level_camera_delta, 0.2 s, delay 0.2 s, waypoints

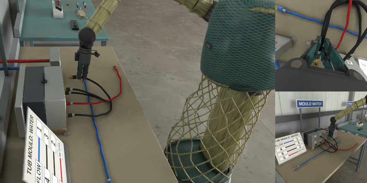R -213 758 1266, -10 99 -2, 28 0 -96, 12. Camera 925, 7 54 84, 99 -12 0

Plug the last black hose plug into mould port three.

R496501499500501500488
